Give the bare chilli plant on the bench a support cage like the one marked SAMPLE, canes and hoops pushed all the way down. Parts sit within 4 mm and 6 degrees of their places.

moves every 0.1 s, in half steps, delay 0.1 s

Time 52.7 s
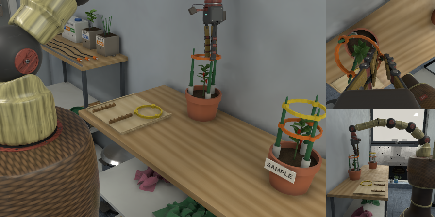C526 R548599580505598483521482404017e479512512

hold
hold
R497512494500500500500
R497514494503502500500
R499518493
R497520491503500500500
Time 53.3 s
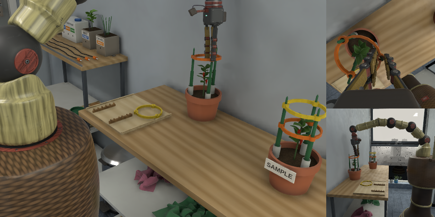C526 R548599580505599485521484403017e479511511

R496528490
R493536490
R491548487
R492542488
R493526490
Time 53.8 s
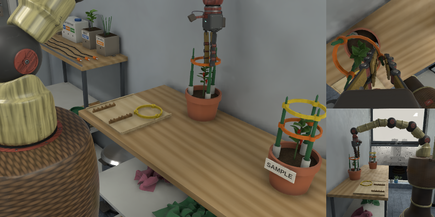C526 R548605579505599486521485403018e479511510

R493518490
hold
hold
R502504493503500506500
R507498496507500510512
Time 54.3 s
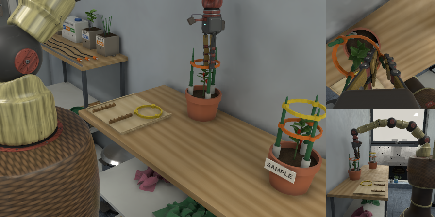C526 R547607579505599486521486403017e478511510

R507496496
R504496496
hold
hold
hold
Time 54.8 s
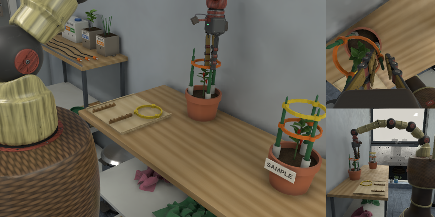C526 R549607579501599489521489403029e481512509

R499492496
R499482496
R499470496500494500500
R499474496501470501500
R500486494503444503500
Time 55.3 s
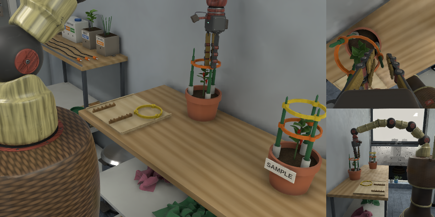C526 R549603579501599489525489404029e480510509

R502496493504418504500
R503496494504402504500
R500498492503394506500
R500496494503390506482
R500496494504388507500
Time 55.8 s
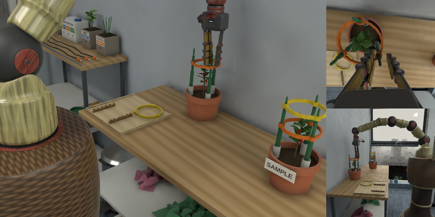C526 R549603578503600493586494450029e479506506

R500496494505388506500
R500498492505392506500
R502496493504400504500
R500496494503416503500
R500498494503436503500
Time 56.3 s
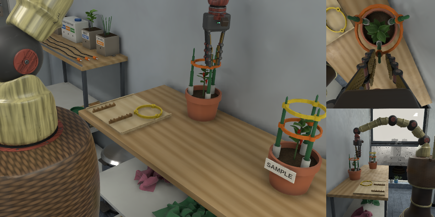C526 R550603578501600499592499540018e480504504

R499508496501464501500
R497522494
R497536494
R496548493
R496560493
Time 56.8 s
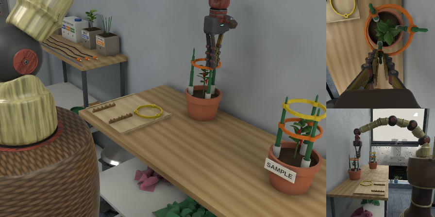C526 R550607577501600501580499559011e481506504

R496560493
R495552491
R493542490
R492532488
Re507538507
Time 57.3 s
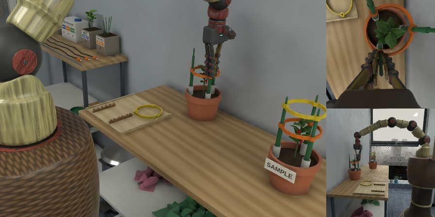C526 R549614577501600502580498559012e481509505

hold
hold
R497508494497500503517
R502488493
R512474478
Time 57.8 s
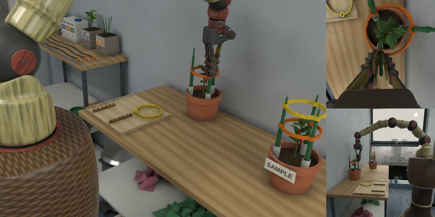C526 R549614577500600501580500560012e482510505

R520460457
R514450435499498499500
R496448425500494500500
R446468439500488500500
R401492464500482500500
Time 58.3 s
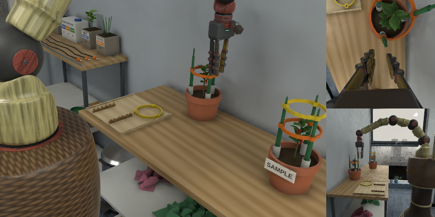C526 R551605565500600501579500562029e478497495

R377520497497476500500
R382538520497474500500
R397560541499474501500
R412572555501476501500
R427578565501476501500
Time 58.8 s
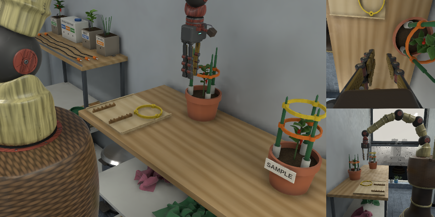C526 R523615568501600500564500577029e465493499

R434578570501478501500
R438580574500478500500
R443582577500480500500
R445582579501480501500
R445580576503480500500
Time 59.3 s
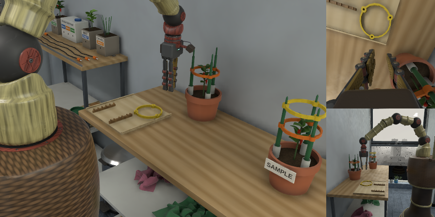C526 R507636587500600499548501588029e462510515

R445574570503480500500
R447566560503482500500
R459548547503486500500
R471532530503490500500
R485512514503494500500
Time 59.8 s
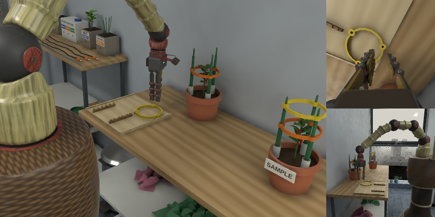C526 R494654604500600499533501594029e457525526

hold
R500494497503500500500
hold
hold
hold
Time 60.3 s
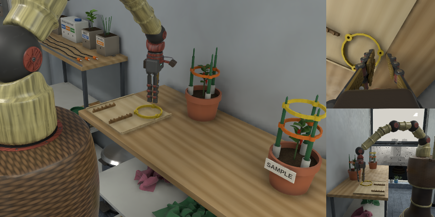C526 R493655605500600500532500595029e457525526

hold
R499510499
R497524497
R497534497
R499528499
R497518497
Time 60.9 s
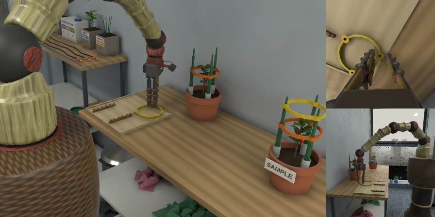C526 R493662605500600500532500595029e458530527

R499508496
Re500530503
R500498497
hold
R499496499500500500471
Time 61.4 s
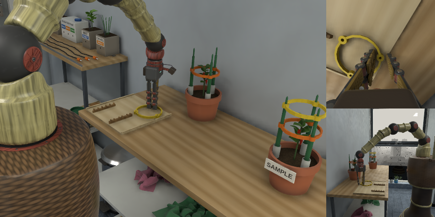C526 R493663605500600500532500595029e458532527

hold
hold
hold
hold
hold
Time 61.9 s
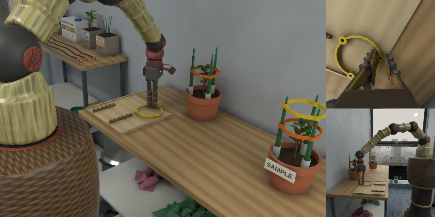C526 R493663605500600500532500595018e458532527

hold
hold
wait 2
R500474497
R503448494500504500500
R513420488500518500500
